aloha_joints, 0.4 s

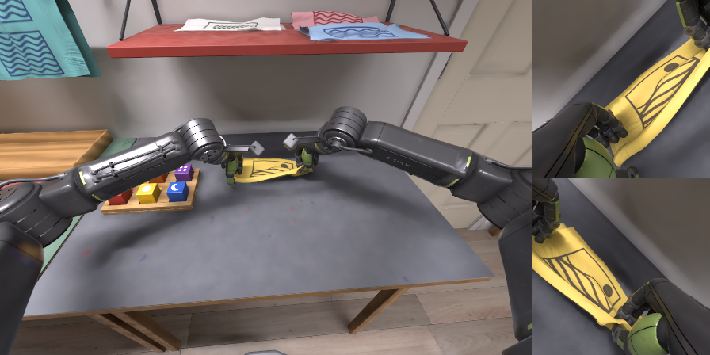R joints 83 42 -78 101 -122 71 -131, 565 -144 33, 4 1 -100, 98 20 4, 0, tips 16 44 122, 19 58 125, 4 56 124, -13 52 121, -28 55 110. L joints 80 28 -77 97 51 -76 56, 564 52 18, 3 -1 -100, -98 22 -3, 40, tips 15 -20 125, 21 -75 126, 4 -74 125, -12 -75 121, -28 -77 110. Torso joints 270. Base. Head -4 42. Camera 106 -6 426, 74 -5 -67, -7 -100 0
[1.404, 0.487, -1.338, 1.685, 0.888, -1.335, 0.970, 0.41, 0.015, -0.020, 0.125, 0.021, -0.075, 0.126, 0.004, -0.074, 0.125, -0.012, -0.075, 0.121, -0.028, -0.077, 0.110, 1.456, 0.736, -1.362, 1.767, -2.134, 1.245, -2.282, 0.00, 0.016, 0.044, 0.122, 0.019, 0.058, 0.125, 0.004, 0.056, 0.124, -0.013, 0.052, 0.121, -0.028, 0.055, 0.110, 0.270, 0.000, 0.000, 0.000, -0.069, 0.733]

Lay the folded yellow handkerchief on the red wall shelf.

[1.399, 0.486, -1.340, 1.684, 0.882, -1.331, 0.973, 0.42, 0.015, -0.020, 0.125, 0.021, -0.074, 0.126, 0.004, -0.074, 0.125, -0.012, -0.075, 0.121, -0.028, -0.077, 0.109, 1.456, 0.736, -1.362, 1.767, -2.134, 1.245, -2.282, 0.00, 0.019, 0.066, 0.111, 0.020, 0.041, 0.119, 0.004, 0.051, 0.122, -0.013, 0.052, 0.121, -0.028, 0.055, 0.110, 0.270, 0.000, 0.000, 0.000, -0.069, 0.732]
